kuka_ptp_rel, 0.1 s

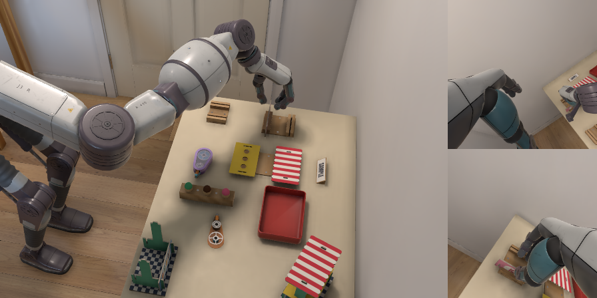R joints 101 10 -81 82 39 -78 68, 826 173 892, -1 0 -100, 100 8 -1, 22, tips 21 37 153, 30 79 155, 6 79 155. L joints 101 53 -32 109 64 -108 37, 706 331 1264, 0 0 -100, -100 0 0, 119, tips 22 14 152, 30 -130 154, 6 -130 154. Torso joints 431. Base. Camera 940 -886 1885, -15 64 -76, 97 25 2

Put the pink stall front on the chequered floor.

R: PTP_REL {A1 -0.24, A2 0.01, A3 -0.13, A4 0.03, A5 -0.50, A6 0.11, A7 0.43}
R: GRIP(21.8)
